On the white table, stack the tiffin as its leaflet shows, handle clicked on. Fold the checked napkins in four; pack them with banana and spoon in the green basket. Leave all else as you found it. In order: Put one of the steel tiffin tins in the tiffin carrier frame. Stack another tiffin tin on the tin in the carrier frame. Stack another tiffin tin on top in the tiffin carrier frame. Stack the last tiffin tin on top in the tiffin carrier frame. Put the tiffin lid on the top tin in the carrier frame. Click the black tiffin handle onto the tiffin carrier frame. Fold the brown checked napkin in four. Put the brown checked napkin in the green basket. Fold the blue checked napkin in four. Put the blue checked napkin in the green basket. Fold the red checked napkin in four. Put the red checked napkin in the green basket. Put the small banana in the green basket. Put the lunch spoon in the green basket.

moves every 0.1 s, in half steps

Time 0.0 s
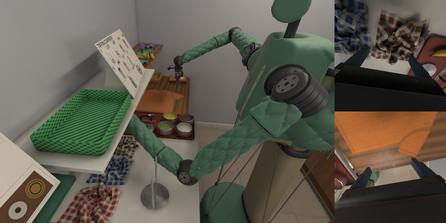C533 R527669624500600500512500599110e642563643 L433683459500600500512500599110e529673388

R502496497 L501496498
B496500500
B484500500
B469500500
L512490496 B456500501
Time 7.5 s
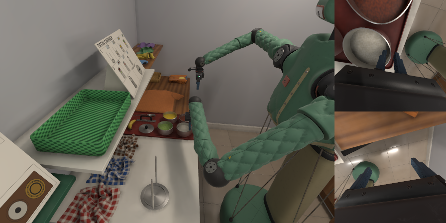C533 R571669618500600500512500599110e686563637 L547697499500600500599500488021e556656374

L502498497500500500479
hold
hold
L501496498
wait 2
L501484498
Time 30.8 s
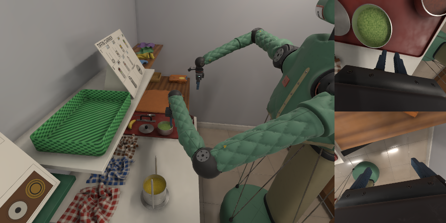C533 R571669619500600500512500599110e686563637 L513684494500600500599500488021e542634370

L499532560
L500542532
L501548513
L500544500e507514517
L503532499
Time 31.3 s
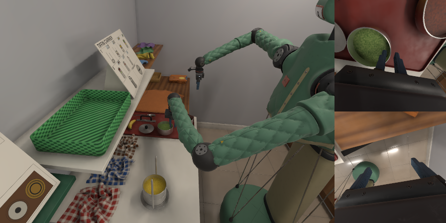C533 R571669618500600500512500599110e686563637 L513695503500600500599500488021e544638379

L501516498
hold
L501496498
hold
L501496498500500500478
hold
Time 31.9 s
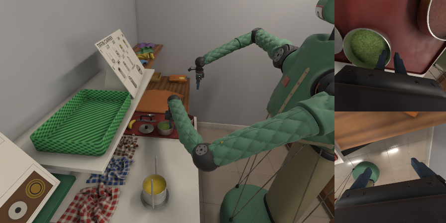C533 R571669619500600500512500599110e686563637 L513698503500600500599500488021e544639380

hold
hold
hold
hold
L501484498
L502468497
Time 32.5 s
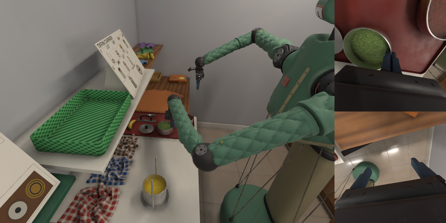C533 R571669619500600500512500599110e686563637 L513696503500600500599500488003e544638380

L501446498
L502432497
L501426488
L501428474
L497434452
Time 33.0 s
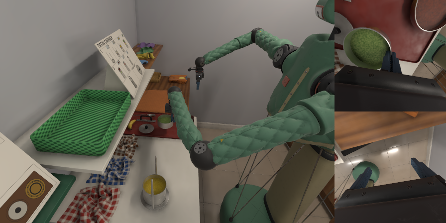C533 R571669619500600500512500599110e686563637 L513680500500600500599500488003e541633377

L496440432
L495446412e493474432
L496448404
L494450403
L496450404
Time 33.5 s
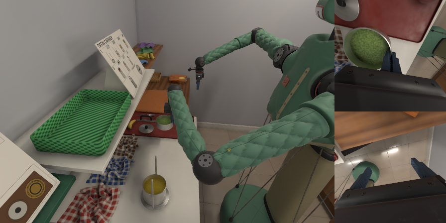C533 R571669618500600500512500599110e686563637 L511667477500600500599500488003e540627356

L496450404
L495450402
L496452404
L495450402
L495452402
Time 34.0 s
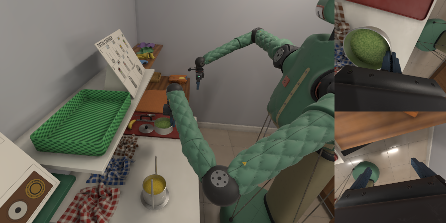C533 R571669618500600500512500599110e686563637 L510655453500600500599500488003e544621335

L493454401e521468424
L493458401e522466425
L491462401
L490468398
L490470396
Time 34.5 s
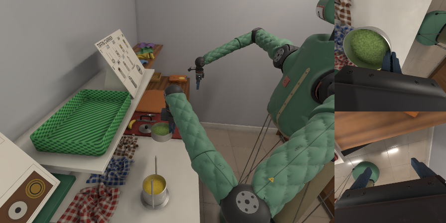C533 R571669618500600500512500599110e686563637 L508646427500600500599500488003e552613313

L490478396
L488480394
L488486394
L486488393
L485492392
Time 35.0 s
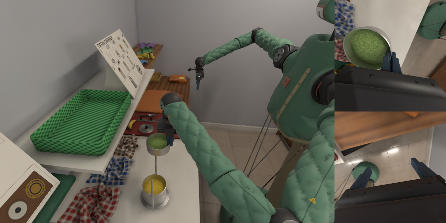C533 R571669618500600500512500599110e686563637 L504643400500600500599500488003e565607293

L485494395e546476444
L487496403e543478452
L490494413e538480459
L494496435e525486474
L494496457
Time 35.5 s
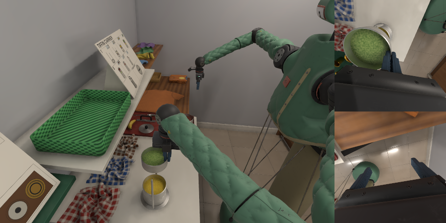C533 R571669618500600500512500599110e686563637 L501643379500600500599500488003e577601279

L496496481
L500496493
hold
hold
L502508497
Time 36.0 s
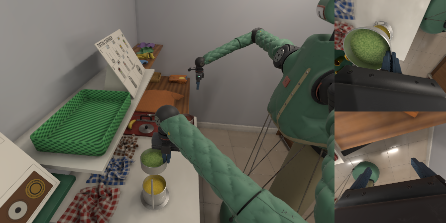C533 R571669619500600500512500599110e686563637 L501643378500600500599500488003e579600278

L502522497
L502542497
L501554498
L501564498
L501566498
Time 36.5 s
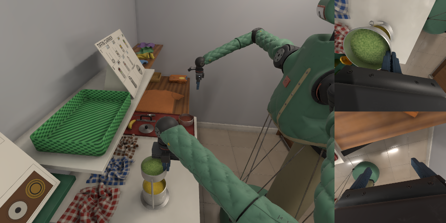C533 R571669618500600500512500599110e686563637 L501656377500600500599500488003e580604279

L503566499
L504566498
L502562497
L502558497
L501538498
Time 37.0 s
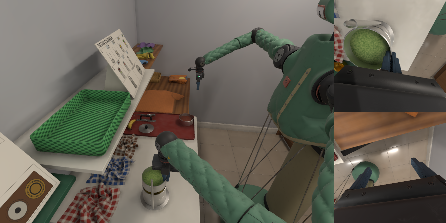C533 R571669618500600500512500599110e686563637 L501673378500600500599500488003e581611280

L501524498
L501514498
L501512498
hold
hold
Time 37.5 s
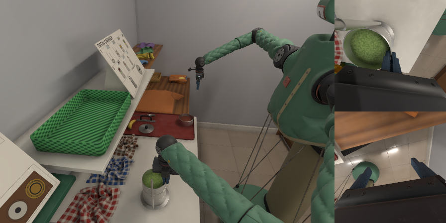C533 R571669619500600500512500599110e686563637 L501676378500600500599500488003e582613280

hold
L502502497500500500514
hold
hold
hold
